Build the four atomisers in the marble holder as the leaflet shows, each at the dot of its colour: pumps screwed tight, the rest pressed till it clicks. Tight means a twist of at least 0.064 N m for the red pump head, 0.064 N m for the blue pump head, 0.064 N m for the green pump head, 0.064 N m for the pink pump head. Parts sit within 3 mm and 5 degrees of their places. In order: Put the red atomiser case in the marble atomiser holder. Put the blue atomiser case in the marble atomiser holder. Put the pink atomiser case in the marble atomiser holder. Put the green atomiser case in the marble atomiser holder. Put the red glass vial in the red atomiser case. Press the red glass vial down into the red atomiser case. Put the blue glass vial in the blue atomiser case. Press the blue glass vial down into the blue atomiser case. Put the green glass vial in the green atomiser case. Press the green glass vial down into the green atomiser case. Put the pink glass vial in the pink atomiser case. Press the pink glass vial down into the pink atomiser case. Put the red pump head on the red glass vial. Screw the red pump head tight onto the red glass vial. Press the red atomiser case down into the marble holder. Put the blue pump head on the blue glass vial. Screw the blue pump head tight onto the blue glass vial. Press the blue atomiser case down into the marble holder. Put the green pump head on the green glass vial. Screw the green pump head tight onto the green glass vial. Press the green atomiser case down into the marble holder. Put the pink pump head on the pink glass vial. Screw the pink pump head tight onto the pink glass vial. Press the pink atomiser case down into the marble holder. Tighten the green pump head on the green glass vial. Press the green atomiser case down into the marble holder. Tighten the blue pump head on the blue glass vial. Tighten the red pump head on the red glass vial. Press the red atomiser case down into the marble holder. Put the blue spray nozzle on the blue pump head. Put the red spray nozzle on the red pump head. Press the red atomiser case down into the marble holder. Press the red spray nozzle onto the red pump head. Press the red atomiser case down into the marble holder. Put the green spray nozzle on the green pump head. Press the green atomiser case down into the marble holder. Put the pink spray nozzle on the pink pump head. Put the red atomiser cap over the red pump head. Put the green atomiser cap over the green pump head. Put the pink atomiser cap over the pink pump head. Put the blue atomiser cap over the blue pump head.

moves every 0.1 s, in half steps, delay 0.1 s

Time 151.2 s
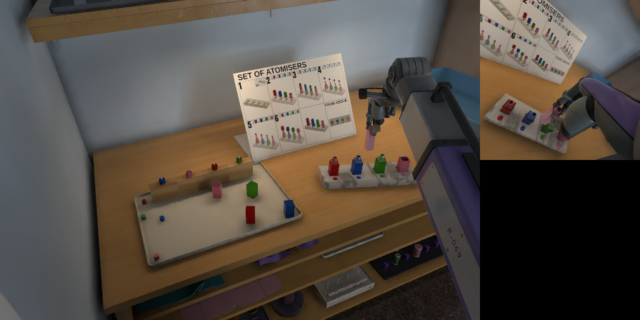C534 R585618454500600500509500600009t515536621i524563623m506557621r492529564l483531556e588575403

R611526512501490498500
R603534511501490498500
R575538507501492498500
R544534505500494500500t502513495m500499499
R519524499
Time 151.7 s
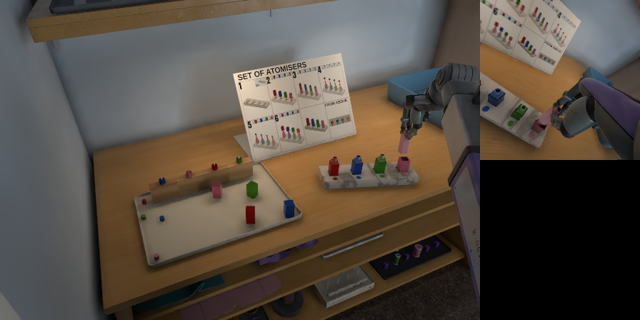C534 R614626458500600500500500600009t516536621i524563623m506557622r492529564l483531556e611581407

R506510500
hold
hold
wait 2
R497498497
R495500496
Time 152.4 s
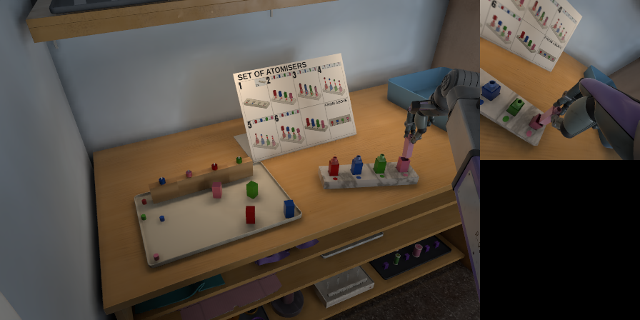C534 R616629459500600500499500600009t516536621i524563623m506557621r492529564l483531556e614584407

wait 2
R500498500
hold
R500498500502502501500
R501498498503508503500
R501500498503514503500
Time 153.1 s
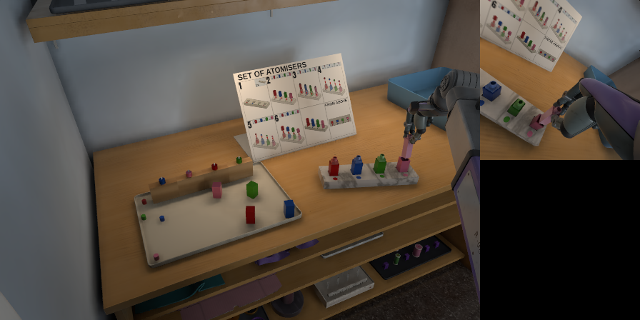C534 R616629458500600500500500600009t516536621i524563623m506557621r492529564l483531556e613584407

R503500497503516503500t501513496m500499500
R502500499505516504500
R502500499505516504500
R501500498505516504500
R501500496503516503500t503508497i498491498m500501500
